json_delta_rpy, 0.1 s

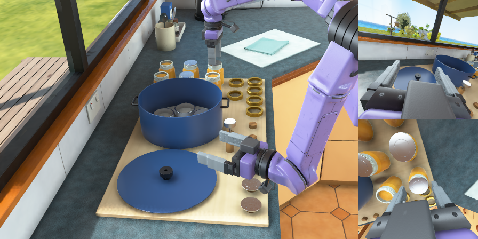R 496 -450 129, 0 0 -100, -25 -97 0, 68. L 496 288 210, 86 -50 0, -50 -86 0, 94. Base. Camera 481 1163 817, 9 -85 -51, -100 -7 -6

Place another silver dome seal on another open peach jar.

{"right": {"position": {"x": -2.7, "y": 17.0, "z": 12.2}, "rotation": {"roll": 0.0, "pitch": 0.0, "yaw": 0.3}}}
